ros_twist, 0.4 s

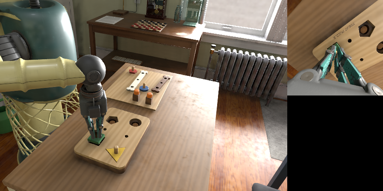R 644 -249 83, 0 0 -100, 66 76 0, 8. Camera 1048 -631 597, -42 72 -55, 84 54 6

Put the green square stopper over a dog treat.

twist: {linear: {x: 0.001, y: 0.002, z: -0.033}, angular: {x: 0.00, y: 0.00, z: 0.00}}
gripper: {position: 0.000}
